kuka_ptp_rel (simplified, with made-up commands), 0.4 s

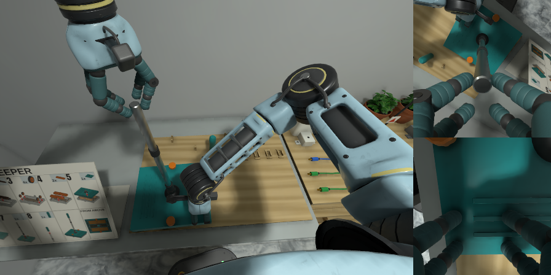R joints 90 17 -126 119 -110 59 -64, 294 -42 79, 0 0 -100, 99 -17 0, 40, tips 19 -28 131, 19 28 131, -19 28 131, -19 -29 131. L joints 155 15 -127 95 -28 82 165, 398 49 479, 0 0 -100, -38 93 0, 16, tips 19 16 131, 19 -16 132, -19 -16 131, -19 16 131. Torso joints 793. Base. Camera 126 -19 686, 59 -16 -79, -26 -97 0

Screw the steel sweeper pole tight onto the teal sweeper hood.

R: GRIP(40.3)
L: PTP_REL {A1 -5.55, A2 1.70, A3 6.82, A4 -1.14, A5 -5.71, A6 2.54, A7 -24.14}
L: GRIP(0.0)
L: SET_thumb({thumb_x 0.1, thumb_y -19.4, thumb_z -11.2})
L: SET_index({index_x 0.0, index_y 29.8, index_z -18.8})
L: SET_middle({middle_x 0.0, middle_y 29.5, middle_z -17.5})
L: SET_ring({ring_x 0.0, ring_y -29.4, ring_z -17.5})
